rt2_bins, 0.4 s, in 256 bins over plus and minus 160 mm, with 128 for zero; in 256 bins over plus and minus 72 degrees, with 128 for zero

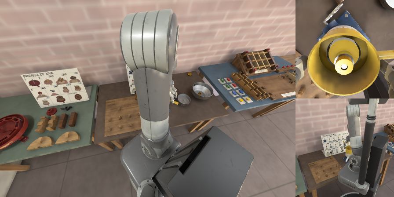R 290 -311 180, -2 -1 -100, -95 -30 2, 122, tips 0 -75 177, 30 94 176, 0 70 179, -30 95 176. Base. Camera -4 108 792, 45 -39 -80, -65 -76 0

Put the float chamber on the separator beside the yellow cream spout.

0 130 130 142 128 128 129 37 128 126 127 128 145 117 128 130 128 128 144 117 128 128 128
